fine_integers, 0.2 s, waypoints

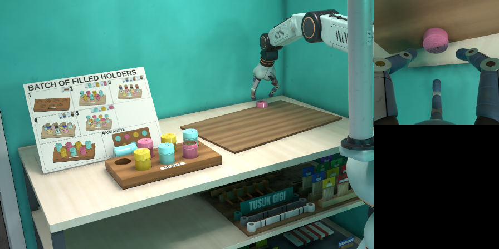R 782 -104 68, 38 -5 -92, 57 80 19, 75, tips 0 -45 147, 39 23 147, -39 23 147. Base. Camera -819 1003 602, 86 -40 -33, -44 -90 -5
78240,-10413,6845,8795,26069,1087,7456,0,-4543,14704,3893,2269,14680,-3911,2296,14688,0,0,0

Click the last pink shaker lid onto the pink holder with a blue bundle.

78543,-10550,6355,8743,25875,1181,7442,0,-4553,14702,3898,2281,14673,-3892,2307,14672,5,4,0
